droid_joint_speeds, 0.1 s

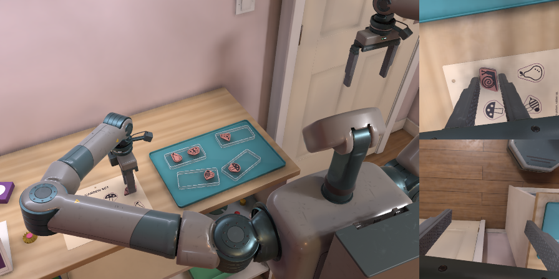R joints -8 134 23 107 135 -86 29, 456 -394 316, 0 0 -100, 0 100 0, 128. L joints 105 63 -107 110 -85 84 -39, 547 394 29, 0 0 -100, -100 -10 0, 34. Torso joints 579. Base. Camera -389 473 1073, 68 -27 -68, -37 -93 0

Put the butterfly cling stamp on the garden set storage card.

[-0.01, 0.00, 0.00, -0.01, 0.00, 0.00, 0.00, 0.00, 0.19, -0.29, 0.08, -0.05, 0.24, 0.15, 0.34, 0.61, 0.000, 0.000, 0.000, 0.00]
